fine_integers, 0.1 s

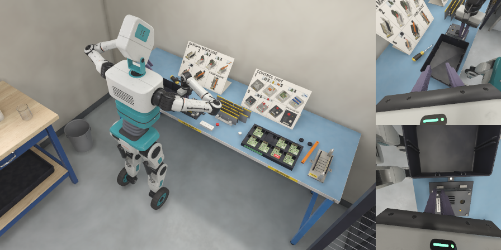R 364 -159 58, 0 -1 -100, 99 -16 0, 13. L 366 159 251, 33 -47 -82, -82 -57 0, 48. Base. Camera -896 -994 1505, 57 36 -74, 57 -82 4
36381,-15864,5816,23832,20378,-104,1304,36579,15918,25065,24437,-12686,7722,4781,0,0,0

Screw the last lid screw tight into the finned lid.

36378,-15925,5793,23774,20414,-75,2232,36573,15886,25087,24437,-12691,7724,4781,-4,-5,-1
